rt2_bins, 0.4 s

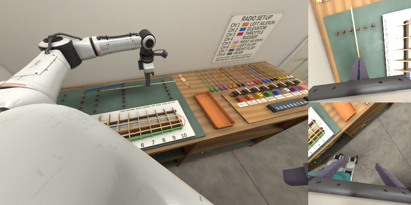R 296 -224 269, 0 0 -100, 0 -100 0, 128. L 535 365 97, 8 9 -99, -69 -71 -12, 3. Base. Head 34 49. Camera 135 44 502, 55 37 -75, 56 -83 0

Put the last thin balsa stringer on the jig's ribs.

0 128 128 128 128 128 128 0 59 90 127 121 136 124 255 128 128 128 128 128
